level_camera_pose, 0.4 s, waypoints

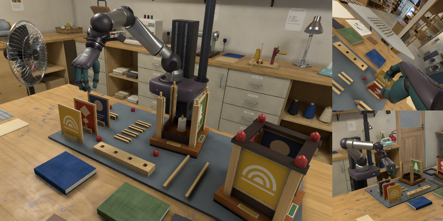R -261 290 769, 1 100 -1, -38 0 -93, 26, tips 15 26 124, 24 67 125, 6 68 125, -10 40 66, -21 39 60. Base. Camera 493, 2 44 90, 100 -5 0
R435573442501600499462500407026t500500500i500500500m500500500r500500500l500500500 B500500500

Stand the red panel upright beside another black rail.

R426586443500600500450500413027l501500500 B499501500
